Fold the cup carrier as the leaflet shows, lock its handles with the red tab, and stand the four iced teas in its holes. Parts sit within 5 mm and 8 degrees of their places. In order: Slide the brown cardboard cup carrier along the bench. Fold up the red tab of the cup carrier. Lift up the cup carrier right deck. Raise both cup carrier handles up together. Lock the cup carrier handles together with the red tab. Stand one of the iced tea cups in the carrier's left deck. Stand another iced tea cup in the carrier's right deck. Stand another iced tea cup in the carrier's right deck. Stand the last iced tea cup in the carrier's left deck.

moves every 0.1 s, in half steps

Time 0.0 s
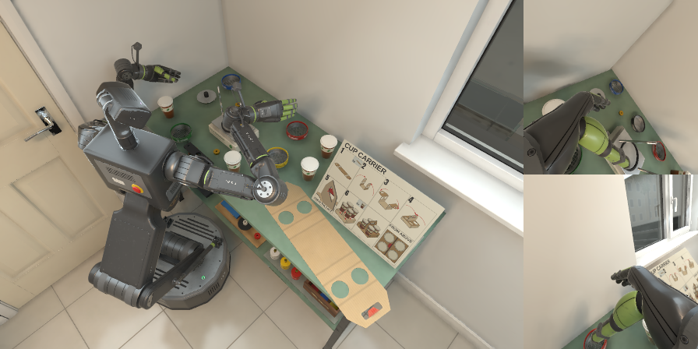C554 R512727499534554577593472478096t515488623i521606624m504606625r487607622l472604602e501729401 L400744561591540492511457410096t515512623i521394624m504394625r487393622l472396602e333786545

R498498500 L498498500
R498494500 L498494500
R498482500e500484500 L498484500e500486500
R496470501e500470500 L496472499e498472498
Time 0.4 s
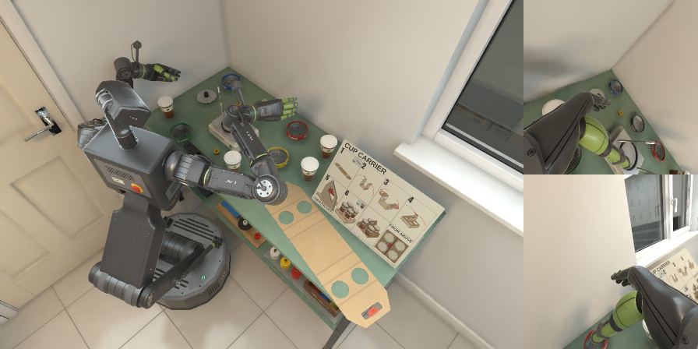C554 R512725499534554577593472478096t515488623i521606624m504606625r487607622l472604602e501727401 L400741561591540492511457410096t515512623i521394624m504394625r487393622l472396602e334784545

R496458501e500458500 L496458499e500462500
R496448499e496450499 L498450502e503452505
R498448500e496450497 L498450500e503452505
R498456500e498458500 L498456500e502458500
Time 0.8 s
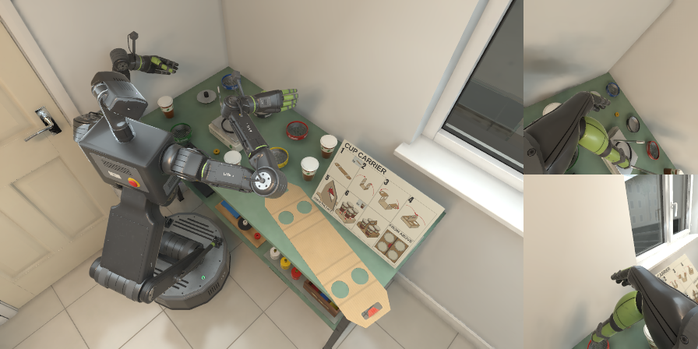C554 R512715499534554577593472478096t515488623i521606624m504606625r487607622l472604602e501717400 L400731561591540492511457410096t515512623i521394624m504394625r487393622l472396602e334775546

R498458500e502460500 L498458500e500460498
R496454499e500458500 L496456499e498458500
R496456499e500458500 L496458499e498460500
R496456499e500458500 L496458499e500460500
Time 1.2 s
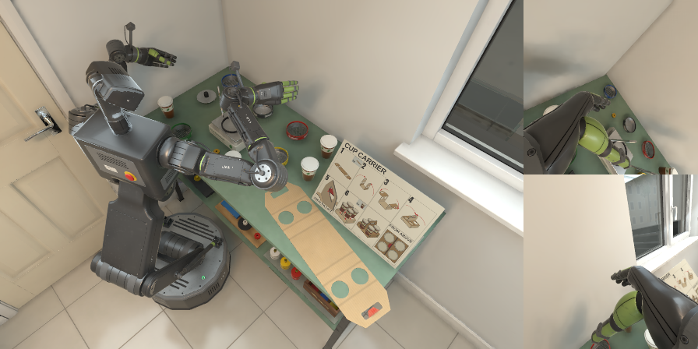C554 R512706499534554577593472478096t515488623i521606624m504606625r487607622l472604602e501708400 L400722561591540492511457410096t515512623i521394624m504394625r487393622l472396602e334765546

R496456499e500458500 L498456500e500460500
R498456500e500458500 L498456500e500458500
R498456500e502460500 L496458499e498460500
R496462499e504466503 L496464499e496466497
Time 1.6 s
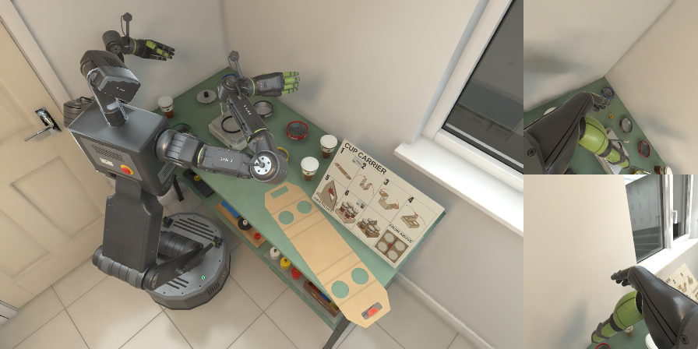C554 R512696499534554577593472478096t515488623i521606624m504606625r487607622l472604602e501698400 L400713561591540492511457410096t515512623i521394624m504394625r487393622l472396602e334756546

R496472499e506476503 L496472499e495474493
R496486499 Le497488495
hold
hold
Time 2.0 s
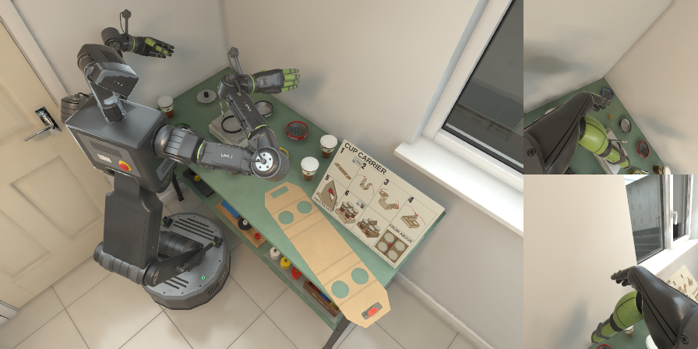C554 R512694499534554577593472478096t515488623i521606624m504606625r487607622l472604602e501695401 L400711562591540492511457410096t515512623i521394624m504394625r487393622l472396602e333753545

L496494497
hold
hold
B499498499
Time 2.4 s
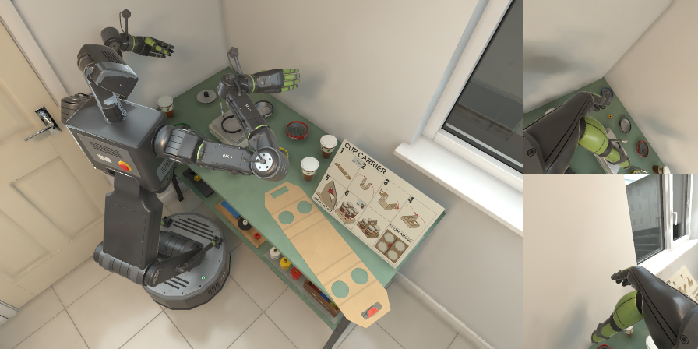C554 R512694499534554577593472478096t515488623i521606624m504606625r487607622l472604602e501695401 L400710562591540492511457410096t515512623i521394624m504394625r487393622l472396602e333753545

B496492497
B492486494
B488479491
B484473488
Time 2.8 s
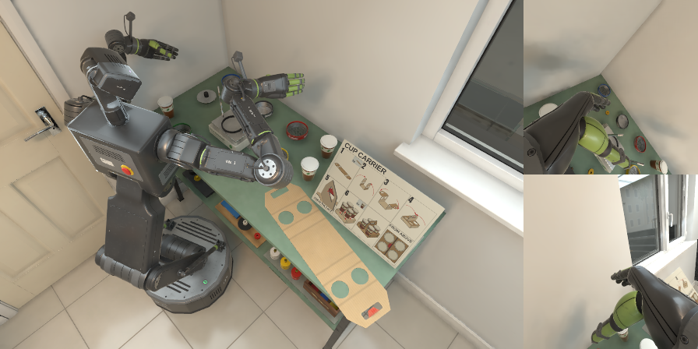C554 R517694491536554576593471476096t515488623i521606624m504606625r487607622l472604602e505695393 L406711555591540490509457410096t515512623i521394624m504394625r487393622l472396602e339752541

B481468486
B478463483
B475458481
B472453479
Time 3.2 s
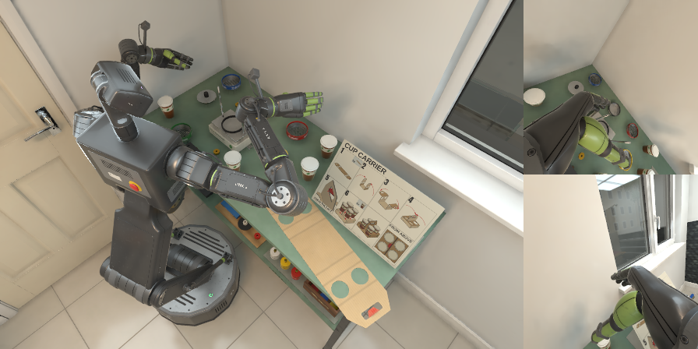C554 R531694467540554574591471471096t515488623i521606624m504606625r487607622l472604602e513695372 L424710537591540485504457410096t515512623i521394624m504394625r487393622l472396602e355752527

B470449478
B468446477
B466444475
B465442474
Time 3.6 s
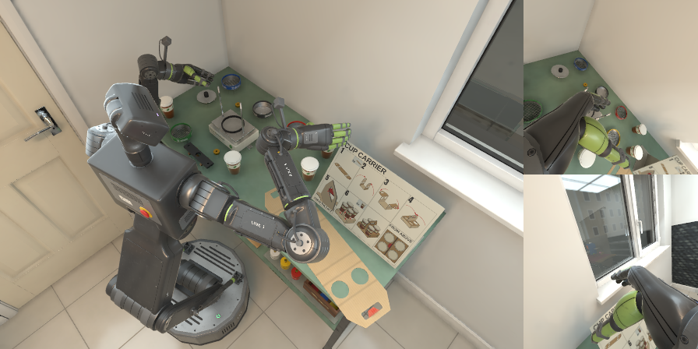C554 R549694432545554571589472465096t515488623i521606624m504606625r487607622l472604602e523695340 L448710510589540478497457410096t515512623i521394624m504394625r487393622l472396602e377752506

B464440473
B464440473
B464440473
B464440474
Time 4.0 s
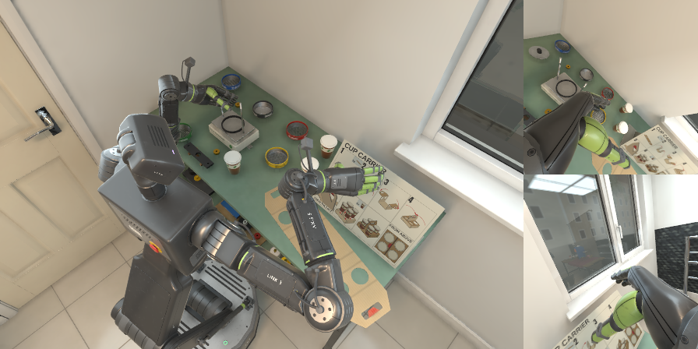C554 R565694392551554567586472457096t515488623i521606624m504606625r487607622l472604602e532695303 L471710478587540471490457410096t515512623i521394624m504394625r487393622l472396602e400752481

B465442475
B466444475
B468446476
B470450477
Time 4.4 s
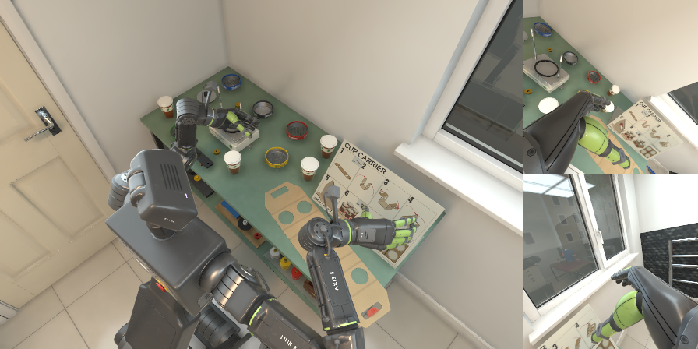C554 R577694354556554563583472451096t515488623i521606624m504606625r487607622l472604602e537695268 L489710447585540465483457411096t515512623i521394624m504394625r487393622l472396602e419753455

B472454479
B475457481
B478462484
B481468486
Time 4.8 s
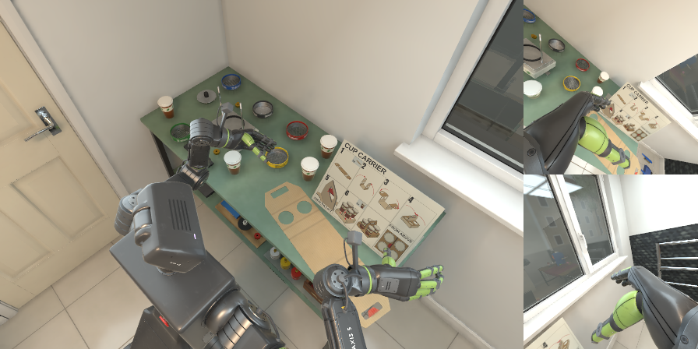C554 R584694326559554560580472447096t515488623i521606624m504606625r487607622l472604602e539694241 L502710424583540460478457412096t515512623i521394624m504394625r487393622l472396602e432753435

B484474488
B488479491
B492485494
B495492496
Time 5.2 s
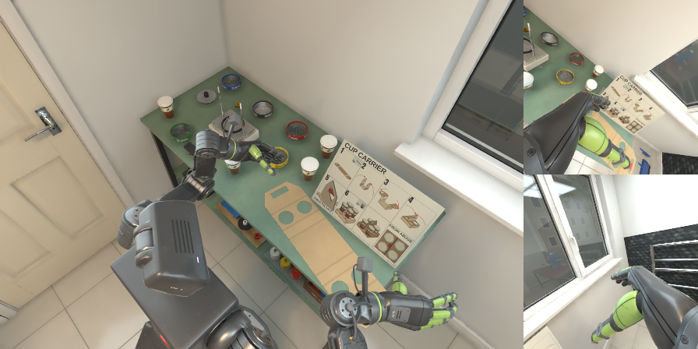C554 R587694313561554558578472445096t515488623i521606624m504606625r487607622l472604602e539694227 L506710413582540458476457413096t515512623i521394624m504394625r487393622l472396602e438753424

hold
hold
hold
hold
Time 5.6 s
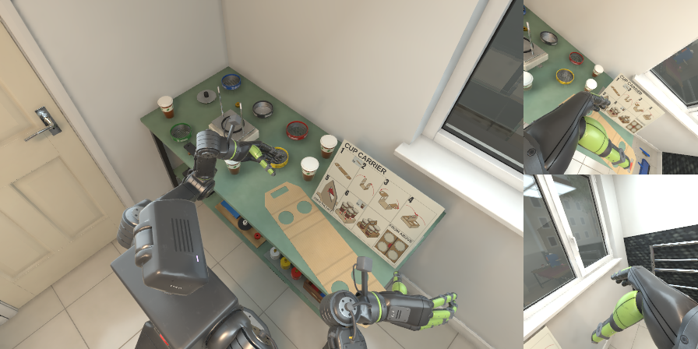C554 R586694314561554558578471445096t515488623i521606624m504606625r487607622l472604602e539694226 L506710414582540458476457413096t515512623i521394624m504394625r487393622l472396602e439753423

hold
hold
hold
hold
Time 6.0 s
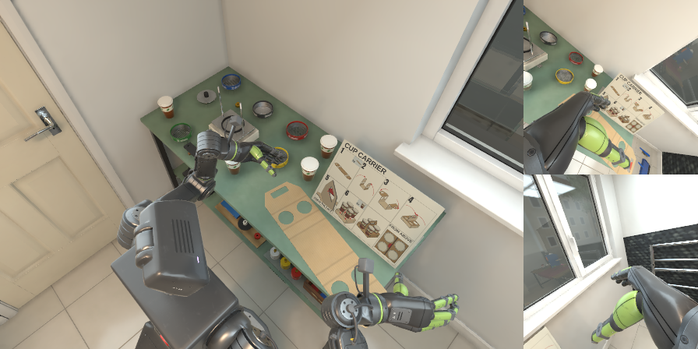C554 R587694313561554558578472444096t515488623i521606624m504606625r487607622l472604602e539695226 L507710413581540458476457413096t515512623i521394624m504394625r487393622l472396602e439752423

hold
hold
hold
R500502500498500502500
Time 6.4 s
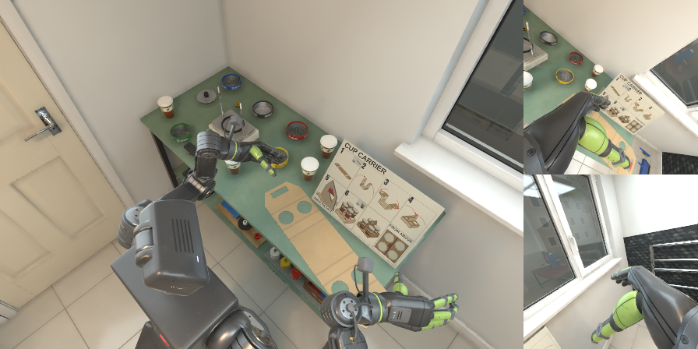C554 R587694313561554558578472444096t515488623i521606624m504606625r487607622l472604602e539695226 L507710413581540458476457413096t515512623i521394624m504394625r487393622l472396602e439752423

R506510503495498503500
R511522506493494505500e515534505
R517536509489492506500e525554511
R522548514484490509500e526556513
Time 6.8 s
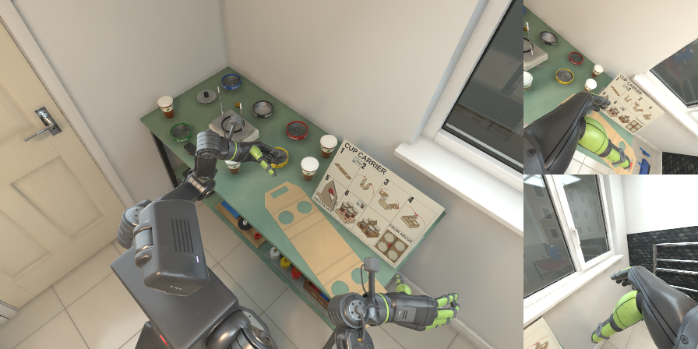C554 R590701315555561557582472450096t515488623i521606624m504606625r487607622l472604602e542701227 L507710413581540458476457413096t515512623i521394624m504394625r487393622l472396602e439752423

R523560516479486513500e527562517
R525574521477484512500e529572521
R524586527475482514500e525584529
R521602532473478515500e520590534
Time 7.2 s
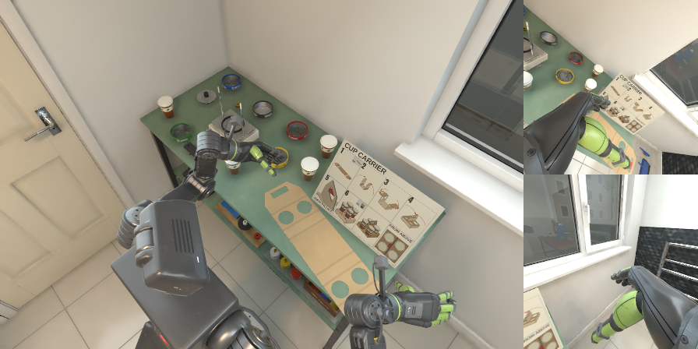C554 R596720320540576550591474467096t515488623i521606624m504606625r487607622l472604602e548717232 L507710413581540458476457413096t515512623i521394624m504394625r487393622l472396602e439753423

R518614538471476515500e515598539
R508624544469474515500e512602549
R497630552469472515500e504604556
R486632556469470515500e497598560
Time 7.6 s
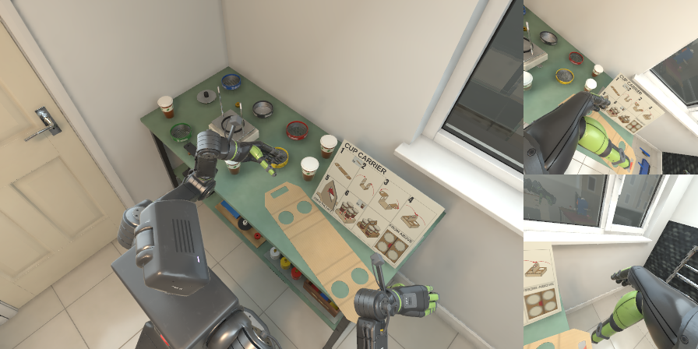C554 R597750330521591537598481493096t515488623i521606624m504606625r487607622l472604602e550739242 L507710413581540458476457413096t515512623i521394624m504394625r487393622l472396602e439752423

R471632562467468512500e489594563
R458626566470466509500e482588566
R449618566472464509500e476580565
R442606565472464507500e475572562
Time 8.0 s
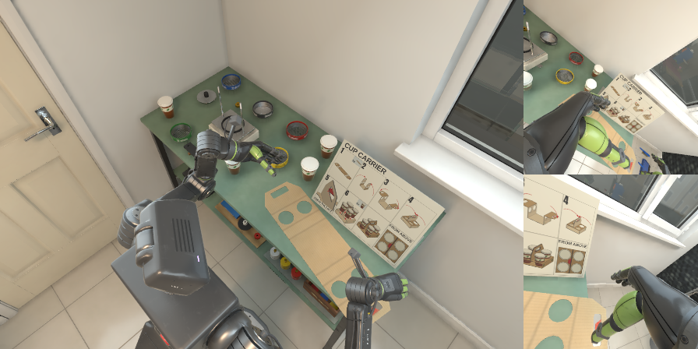C554 R588778344505598518597490523096t515488623i521606624m504606625r487607622l472604602e547758256 L507710413581540458476457413096t515512623i521394624m504394625r487393622l472396602e439752423

R438590562477464504500e473560560
R439576556479466502500e472552554
R442562549483472503500e473540548
R450548540487476502500e477532538
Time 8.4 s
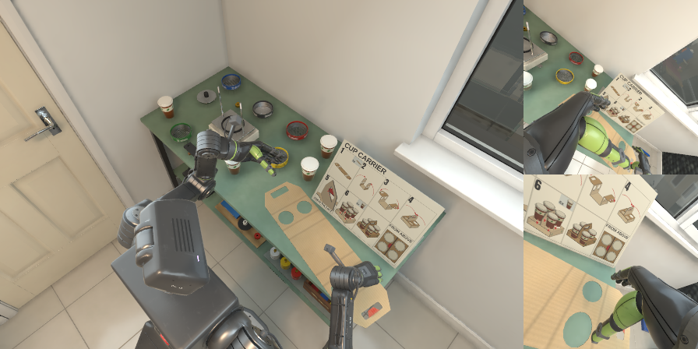C554 R575794355500600504589498546096t515488623i521606624m504606625r487607622l472604602e541770268 L507710413581540458476457413096t515512623i521394624m504394625r487393622l472396602e439752423

R460532529492482501500e481522529
R472520519494488501500e486514520
R486508510e494506511
R496500501500498500500
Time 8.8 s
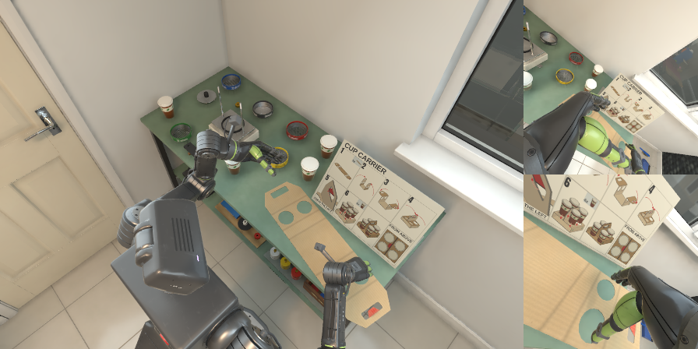C554 R570799359500600500585500553096t515488623i521606624m504606625r487607622l472604602e538773273 L507710413581540458476457413096t515512623i521394624m504394625r487393622l472396602e439752423

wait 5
R498496498
hold
hold
hold
Rm500499500
Ri498500500m500488501r500494501l500499500
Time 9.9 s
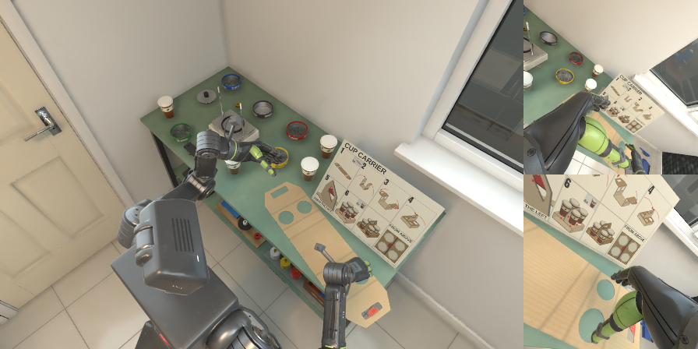C554 R570798358500600500585500553096t515488623i521606624m504606625r487607622l472604602e538773273 L507710413581540458476457413096t515512623i521394624m504394625r487393622l472396602e439752423

Ri496500500m500457488r500467498l502482507
Ri495500500m501442464r502438474l505451500
Rm502456455r502445453l507438474
Ri498500500m502480465r503469452l505456455
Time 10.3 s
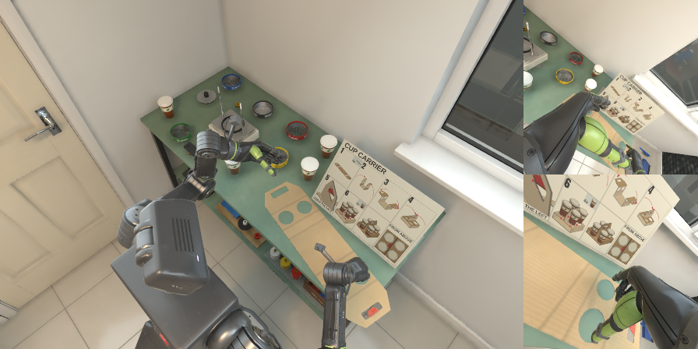C554 R570798358500600500585500553073t515488623i516605624m505548593r489546597l476554602e538773273 L507710413581540458476457413096t515512623i521394624m504394625r487393622l472396602e439752423

Rm501495485r501493472l503484459
Rm501498493r500499491l500499480
Rm500500496r500500498
R498498500t500510501i500490501r500501496l501501498
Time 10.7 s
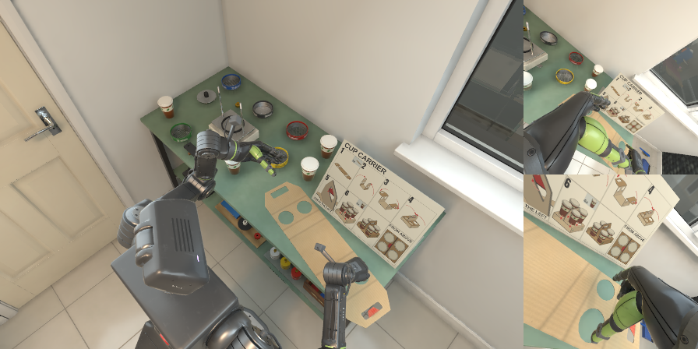C554 R570798358500600500585500553072t515488623i516605624m506543576r490539570l478538561e538773273 L507710413581540458476457413096t515512623i521394624m504394625r487393622l472396602e439752423

R498500500t500512501i500489501
R500504498t500513501i500487500m500500499
R502510498t500510497i499487490
R503512496t500511490i500486484
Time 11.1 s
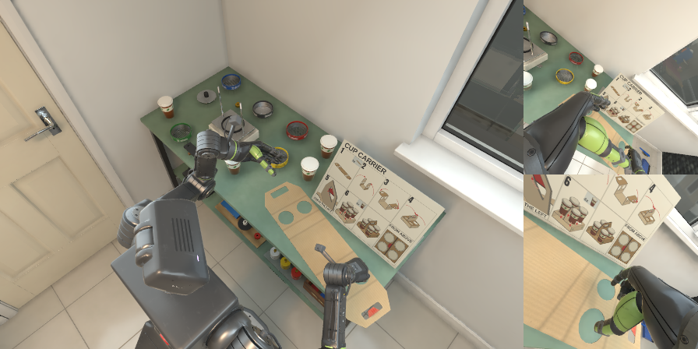C554 R571800358500600500585500553048t515503624i515588623m506544574r490540566l479539560e538774272 L507710413581540458476457413096t515512623i521394624m504394625r487393622l472396602e439752423

R503512496t501513483i501489484
R505512497i501497493
R505514497t500504492i500499498
R503514496t499501500i500498499l500500499
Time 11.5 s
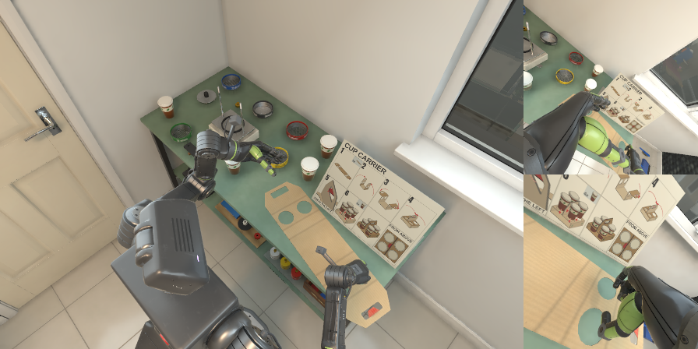C554 R572803358500600500585500553031t516515608i516578609m506544574r490540566l479539560e537774271 L507710413581540458476457413096t515512623i521394624m504394625r487393622l472396602e439752423

R503514496t500501499i500499499
R503514496t500502500i500499500r500500499
R503514496500500498500t500501498i500501500
R504512499
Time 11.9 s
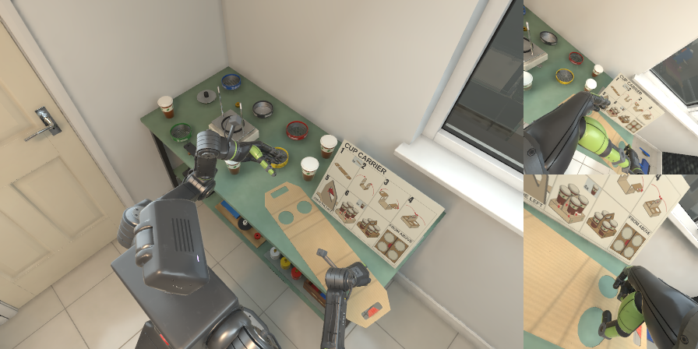C554 R573807357500600500585500553028t516517607i516577608m506544574r490540566l479539559e536774270 L507710413581540458476457413096t515512623i521394624m504394625r487393622l472396602e439752423

R505514497l500500501
R503514496
R503512496
R502510498
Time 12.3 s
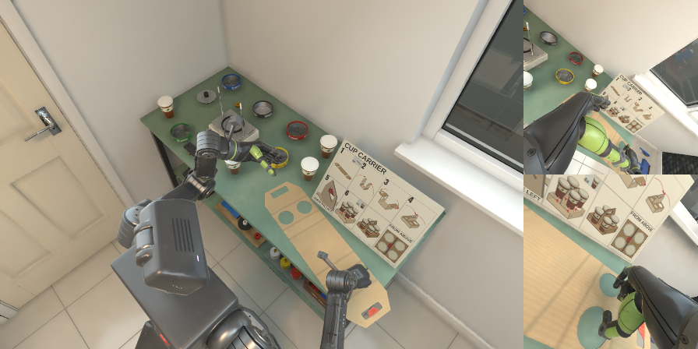C554 R574810357500600500585500553029t516517607i516578608m506544574r490540566l478539560e535775269 L507710413581540458476457413096t515512623i521394624m504394625r487393622l472396602e439752423

R500506498
R498502500
hold
R498498500
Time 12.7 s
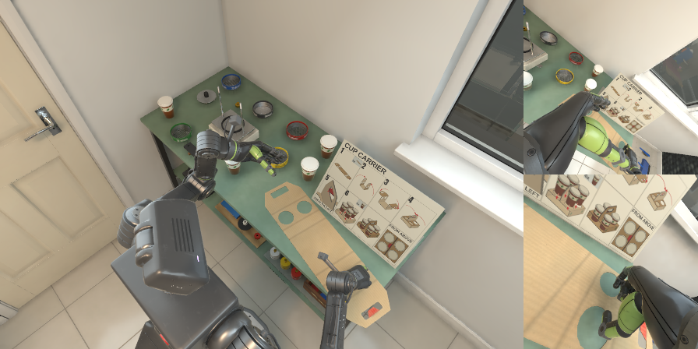C554 R574812357500600500585500553029t516517607i516578608m506544574r490540566l478539560e535775269 L507710413581540458476457413096t515512623i521394624m504394625r487393622l472396602e439752423

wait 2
R500500500
R500504500
R498508500
R496510499
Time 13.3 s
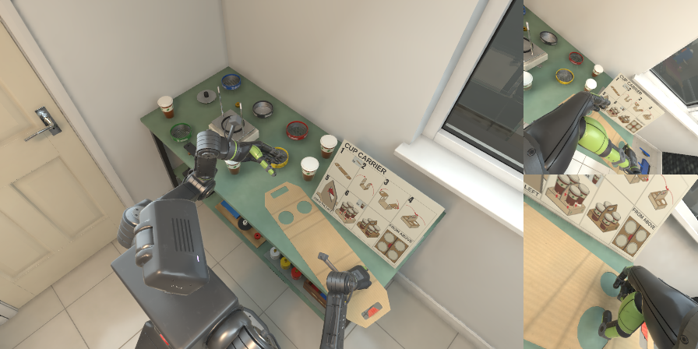C554 R574813357500600500585500553029t516517607i516578608m506544574r490540566l478539560e534775269 L507710413581540458476457413096t515512623i521394624m504394625r487393622l472396602e439752423

R498508500
R498508498
R498508498
R498508500
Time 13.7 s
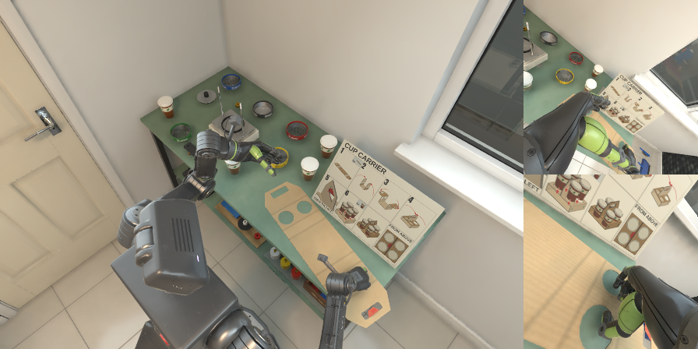C554 R574815356500600500585500553029t516517607i516578608m506544574r490540566l478539560e534776269 L507710413581540458476457413096t515512623i521394624m504394625r487393622l472396602e439752423

R498506500
R498506500
R498506500
R498506500
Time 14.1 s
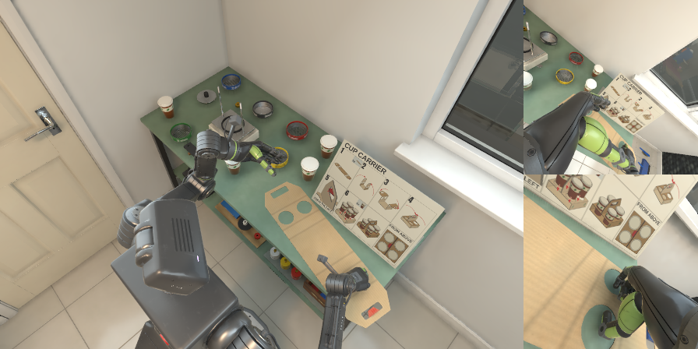C554 R574817357501600500585499553029t516517607i516578608m506544574r490540566l478539560e533776269 L507710413581540458476457413096t515512623i521394624m504394625r487393622l472396602e439752423

R498498500
hold
hold
hold
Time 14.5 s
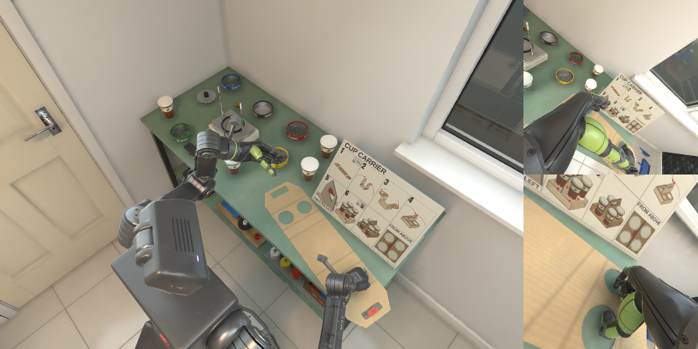C554 R574817357500600500585500553029t516517607i516578607m506544574r490540566l478539560e533776269 L507710413581540458476457413096t515512623i521394624m504394625r487393622l472396602e439752423

hold
R498498498t500499500
Rt501505500i501495500
hold
R498500500i501495500
Rt500503500i500495500
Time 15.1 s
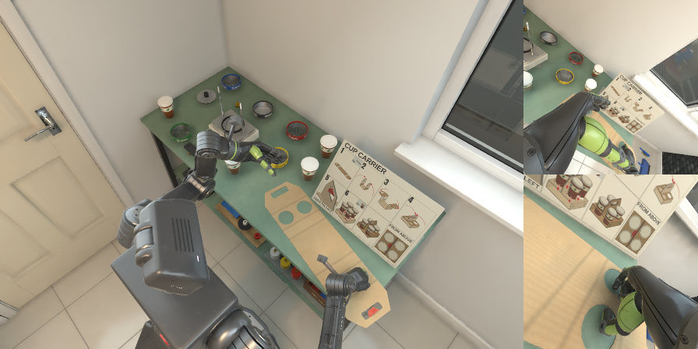C554 R574817357500600500585500553022t517521607i517573607m506544574r490540566l478539560e533776269 L507710413581540458476457413096t515512623i521394624m504394625r487393622l472396602e439752423

Ri500495500
Ri500495500
R498500500t501502500i501495500
Rt501503500i501495501
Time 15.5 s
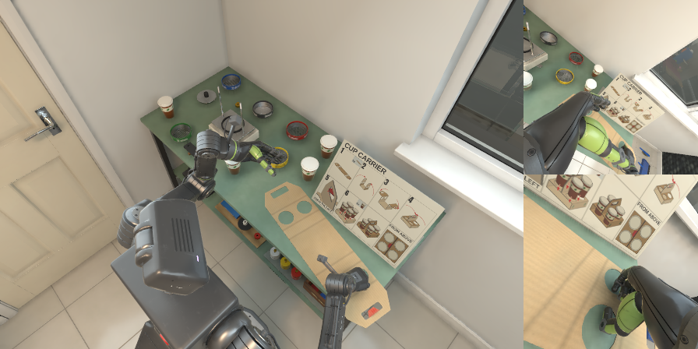C554 R574817357500600500585500553017t516523606i517567607m506544574r490540566l478539560e533776269 L507710413581540458476457413096t515512623i521394624m504394625r487393622l472396602e439752423

Rt501504500i501496501
Rt500504500i500495500
R498502498t500501499i500498499
R498502498t500504498i500496498m500500498r500500499l501500498
Rt500507497i501493496m500500497r500500497
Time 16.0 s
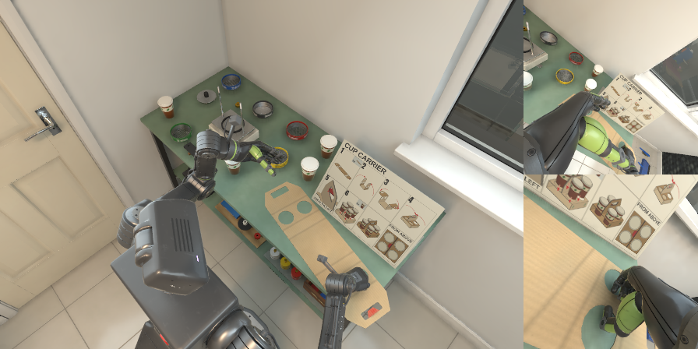C554 R574817357500600500585499553014t517525607i518565608m506544573r490540565l479539559e533776269 L507710413581540458476457413096t515512623i521394624m504394625r487393622l472396602e439752423

R498500498i501492496m500500497l501500497
Rm500500497r500500497
Rm500500497r500500497l501500497
Rm500500497
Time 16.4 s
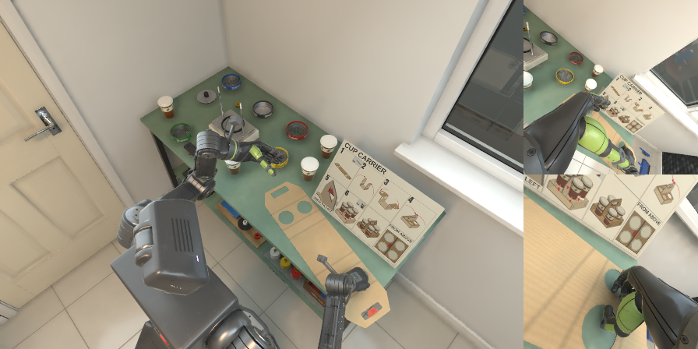C554 R574817357500600500585500553014t517526607i517565608m506544569r490540561l479539556e533776269 L507710413581540458476457413096t515512623i521394624m504394625r487393622l472396602e439752423

Rm500500497r500500497l500500498
Rm500500497r500501497l500500498
hold
Rm500500497r500501498l500501498
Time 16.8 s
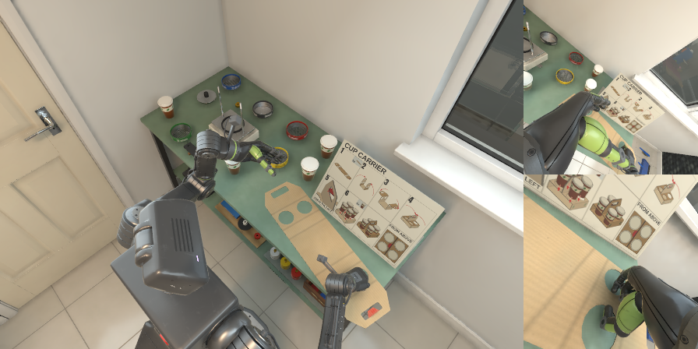C554 R574817357500600500585500553014t517526607i517565608m506544566r490541558l479540553e533776269 L507710413581540458476457413096t515512623i521394624m504394625r487393622l472396602e439752423

hold
R500498498
R500500498m500501499r500501499l500501499
hold
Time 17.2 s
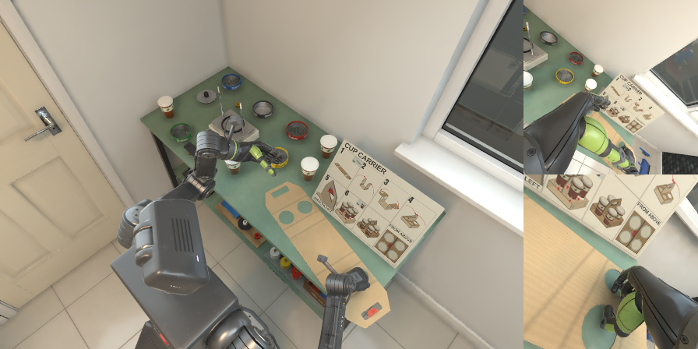C554 R574817357500600500585500553014t517526607i517565608m506545563r490542557l478541552e533776269 L507710413581540458476457413096t515512623i521394624m504394625r487393622l472396602e439752423

hold
Rm500501499r499501499l500501499
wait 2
R498496500
R498496500500498500500
R496494509500496500500
R490494521500494500500t500504498i501493498r500501500
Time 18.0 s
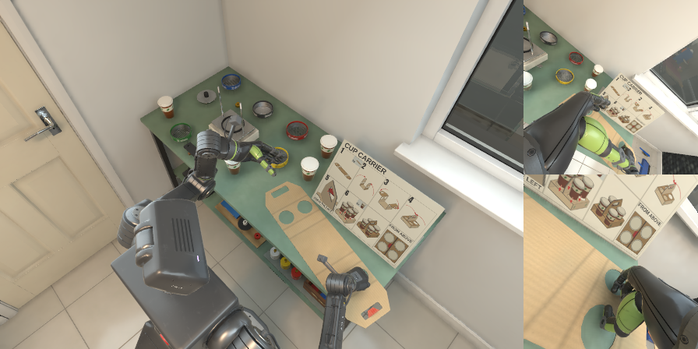C554 R574816357500600500584500554015t517526607i517565608m506545562r490542556l478542551e534776270 L507710413581540458476457413096t515512623i521394624m504394625r487393622l472396602e439752423

R483494536500490500500t500502498i501495498m500500501
R479494547500488500500m500499502r500500501l501499501
R476496553500486500500t499502498
R477498551500486498500r500499501
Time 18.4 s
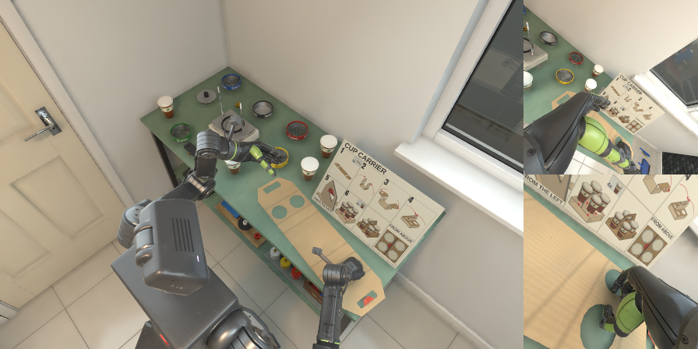C554 R570816367500600499579501562014t518526607i518565608m506545564r490543557l478541552e534777277 L507710413581540458476457413096t515512623i521394624m504394625r487393622l472396602e439752423

R477498551500486500500
R477496549502486500500
R481498539502490500500
R487500526500494500500
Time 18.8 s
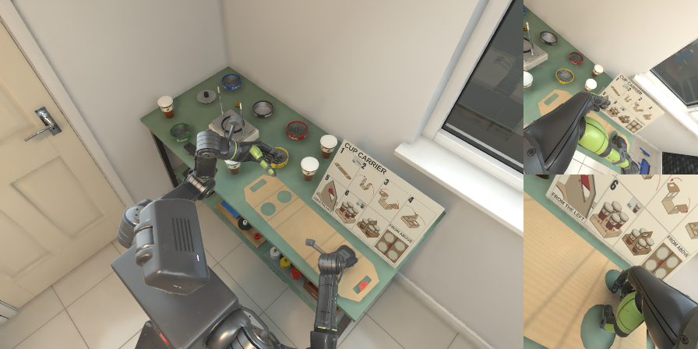C554 R566816377500600500573500569014t518526607i518565608m506544564r490542557l478541552e533778285 L507710413581540458476457413096t515512623i521394624m504394625r487393622l472396602e439752423

R494500513500496500500
R495500503
hold
hold
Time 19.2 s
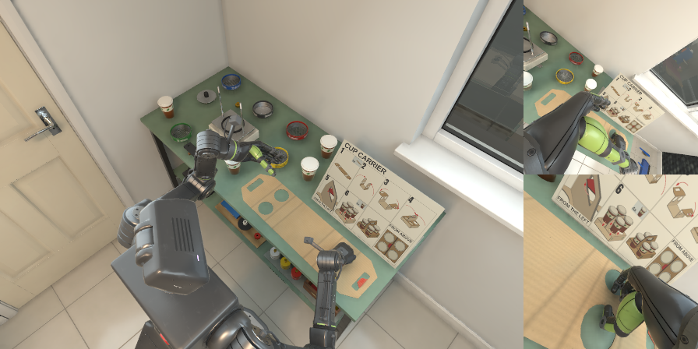C554 R565817379500600500571500570014t518526607i518565608m506544564r490542557l478541552e533778287 L507710413581540458476457413096t515512623i521394624m504394625r487393622l472396602e439752423

R500498498
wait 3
Rt499501499i500498499
Rt501500500i500499500
Rt500498500i500502500
Rt500495501i500505500
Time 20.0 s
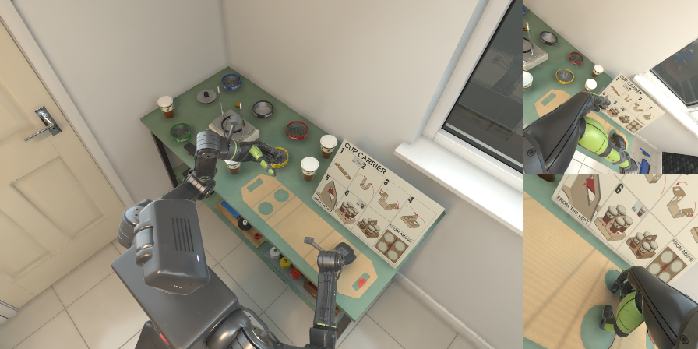C554 R565817379500600500571500570016t518525607i517566608m506544564r490542557l478541552e533778287 L507710413581540458476457413096t515512623i521394624m504394625r487393622l472396602e439752423

Rt499491501i499512500m500499502r500500502l500500502
Rt498492500m500499506
Rm500500506r500499506l501498505
Rt499498499i499503499m500500506r500500504
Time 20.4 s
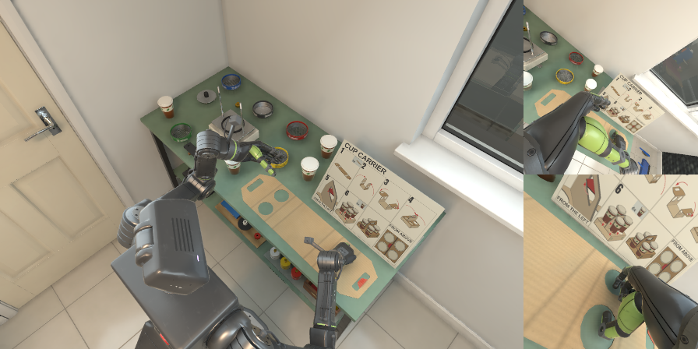C554 R565817379500600500571500570029t516516607i517577608m506544570r490541561l479540556e533778287 L507710413581540458476457413096t515512623i521394624m504394625r487393622l472396602e439752423

Rm500500504r500500504l500500503
Rm500500503r500500502l500500502
Rm500500502r500500502l500500502
Ri500499500
Rr500499501
Rr500499501
hold
